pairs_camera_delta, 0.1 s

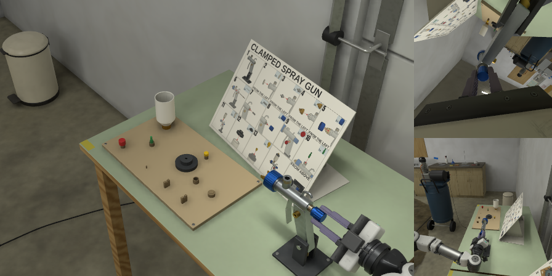R 247 170 1126, -65 -49 58, -56 82 7, 23. Base. Camera 1030, -1 -76 -65

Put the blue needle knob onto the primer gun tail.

position x=-4 y=-3 z=+3 grip=-9 | base forward=+0 left=+0 turn_left=+0.0
